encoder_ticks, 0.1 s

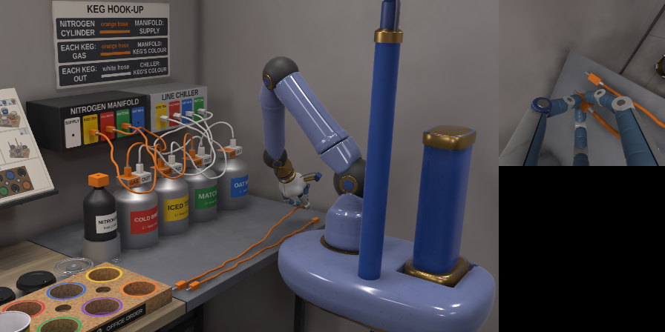R joints -6 38 -34 125 -62 21 -47, 385 -313 69, -6 -65 -76, 6 75 -65, 9, tips 0 -9 143, 13 5 145, -13 5 145. Torso joints 582. Base. Camera -568 1346 702, 56 -79 -26, -81 -58 2
1981,2486,1656,3465,1346,2290,1508,9,0,-9,143,13,5,145,-13,5,145,582,0,0,2048

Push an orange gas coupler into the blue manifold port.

1981,2470,1664,3466,1355,2305,1496,0,0,-2,140,-4,-2,135,3,-2,136,582,0,0,2048
